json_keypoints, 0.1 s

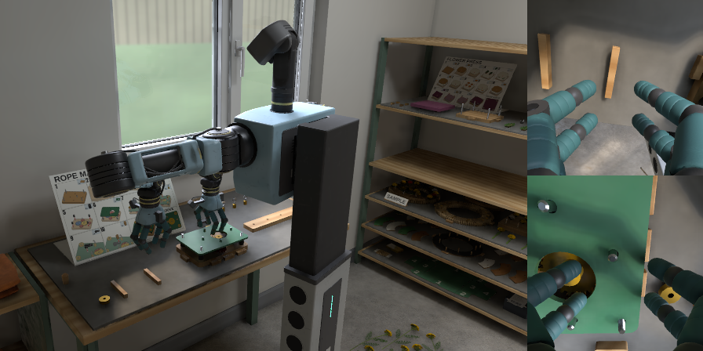R 353 -27 66, 0 0 -100, 98 -19 0, 57, tips 17 -37 124, 19 36 125, -19 36 125, -19 -36 125. L 325 261 124, 0 0 -100, -3 -100 0, 34, tips 18 25 131, 19 -25 131, -19 -26 131, -19 25 131. Base. Camera -686 1075 820, 56 -76 -34, -79 -61 4
{"right": {"points": [353.6, -27.2, 186.2, 315.5, -20.1, 66.2, 391.3, -34.7, 66.1], "thumb": [17.5, -37.0, 124.4], "index": [18.6, 36.4, 124.8], "middle": [-18.6, 36.3, 124.5], "ring": [-18.6, -36.3, 125.2]}, "left": {"points": [325.7, 261.3, 244.1, 324.7, 234.4, 124.1, 326.1, 288.1, 124.1], "thumb": [18.3, 24.9, 130.5], "index": [18.6, -25.1, 130.9], "middle": [-18.6, -25.6, 130.8], "ring": [-18.6, 25.3, 130.5]}, "base": [0.0, 0.0, 0.000]}

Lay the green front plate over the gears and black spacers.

{"right": {"points": [360.9, -37.9, 211.1, 321.2, -29.8, 91.2, 399.9, -46.7, 91.0], "thumb": [18.0, -38.5, 124.4], "index": [18.6, 38.4, 125.4], "middle": [-18.6, 37.7, 124.4], "ring": [-18.6, -37.7, 124.1]}, "left": {"points": [324.9, 261.3, 244.4, 324.1, 234.7, 124.4, 325.4, 288.2, 124.5], "index": [18.6, -24.8, 130.9], "middle": [-18.6, -26.0, 130.7], "ring": [-18.6, 25.6, 130.6]}}
